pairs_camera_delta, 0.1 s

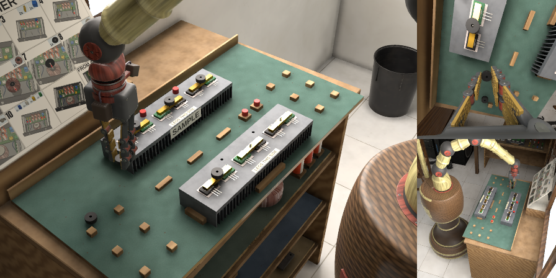R -186 32 1155, 1 75 66, 93 24 -28, 23. Base. Camera 890, -2 -74 -67

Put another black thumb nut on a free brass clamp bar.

position x=+41 y=-18 z=-6 rotation rx=-0.4 ry=-6.4 rz=-6.4 grip=-22 | base forward=+0 left=+0 turn_left=+0.0
